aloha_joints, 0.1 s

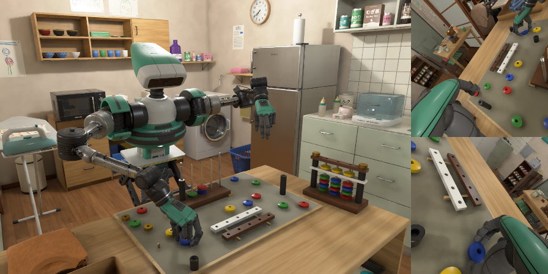R joints 94 50 -95 80 93 -43 -8, 639 -217 24, 0 0 -100, 82 58 0, 34, tips 15 21 125, 24 69 125, 7 71 126, -10 40 66, -22 39 59. L joints 113 80 -80 117 97 -73 10, 473 267 243, 0 0 -100, -87 49 0, 96, tips 15 12 123, 24 -105 124, 6 -106 125, -10 -40 67, -21 -39 59. Torso joints 206. Base. Camera 1298 -607 557, -78 56 -27, 59 81 -2
[1.972, 1.402, -1.398, 2.045, 1.692, -1.268, 0.170, 1.00, 0.015, 0.012, 0.123, 0.024, -0.105, 0.124, 0.006, -0.106, 0.125, -0.010, -0.040, 0.067, -0.021, -0.039, 0.059, 1.639, 0.873, -1.658, 1.391, 1.616, -0.749, -0.131, 0.36, 0.015, 0.021, 0.125, 0.024, 0.069, 0.125, 0.007, 0.071, 0.126, -0.010, 0.040, 0.066, -0.022, 0.039, 0.059, 0.206, 0.000, 0.000, 0.000]

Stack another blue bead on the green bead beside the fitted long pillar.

[1.972, 1.402, -1.398, 2.046, 1.692, -1.268, 0.170, 1.00, 0.015, 0.012, 0.123, 0.023, -0.106, 0.124, 0.006, -0.106, 0.125, -0.010, -0.040, 0.067, -0.021, -0.039, 0.059, 1.646, 0.874, -1.655, 1.394, 1.618, -0.758, -0.130, 0.35, 0.015, 0.024, 0.124, 0.024, 0.068, 0.125, 0.007, 0.069, 0.125, -0.010, 0.040, 0.066, -0.021, 0.039, 0.060, 0.206, 0.000, 0.000, 0.000]
